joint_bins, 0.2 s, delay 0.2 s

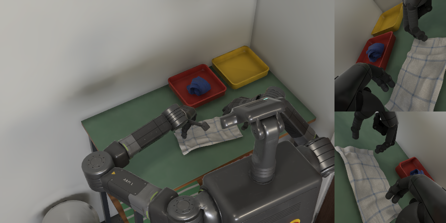R joints 24 32 -10 131 43 -95 6, 420 -196 73, 6 1 -100, 86 50 6, 50, tips 15 14 124, 24 79 126, 6 79 125, -10 40 66, -21 39 59. L joints 81 28 -84 108 54 -60 38, 477 -26 73, 5 -3 -100, -69 73 -6, 50, tips 15 -14 125, 24 -79 126, 7 -80 125, -10 -40 66, -21 -39 60. Torso joints 242. Base. Camera -581 574 1588, 58 -29 -76, -45 -89 -1

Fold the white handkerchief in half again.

142 130 123 109 162 122 87 135 128 128 128 128 128 128 128 128 128 128 128 128 128 128 128 130 117 133 95 178 123 48 133 128 128 128 128 128 128 128 128 128 128 128 128 128 128 128 127 128 128 128
